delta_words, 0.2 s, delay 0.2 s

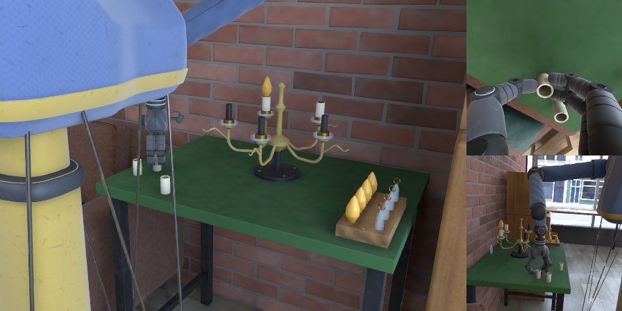R -231 493 1404, 0 100 0, 8 0 -100, 16, tips 0 -22 158, 15 15 160, -15 19 160. Base. Camera 520, 1 32 95, 100 -2 0

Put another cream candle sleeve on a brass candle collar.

R right 17 up 42 away 1 close 15t500504499i500497499m500496499 B500500500
